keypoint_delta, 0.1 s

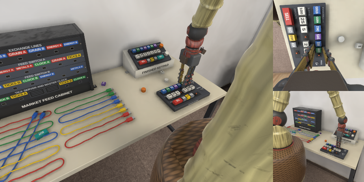R 271 519 696, 0 100 0, -51 0 86, 32. Base. Camera 570, 2 65 76, 100 -3 0

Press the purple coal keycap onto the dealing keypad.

R498487499500500498498499506 B500500500
